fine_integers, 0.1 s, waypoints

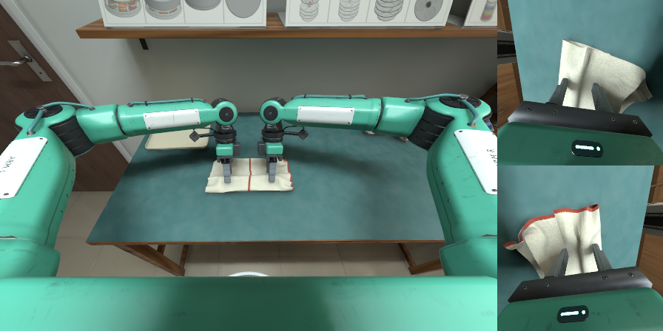R 494 -76 806, -40 -1 -92, -92 -2 40, 49. L 490 69 806, -40 -1 -92, 92 3 -40, 48. Base. Head 0 50. Camera 132 0 1287, 64 0 -77, 0 -100 0
49395,-7560,80613,20159,-19714,-4151,4906,49001,6885,80578,-19693,-20307,4194,4846,0,0,0,-16,8739

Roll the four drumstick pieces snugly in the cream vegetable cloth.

49795,-7560,80413,20196,-19737,-4151,4378,49401,6884,80178,-19701,-20296,4206,4437,68,57,-1,-16,8713
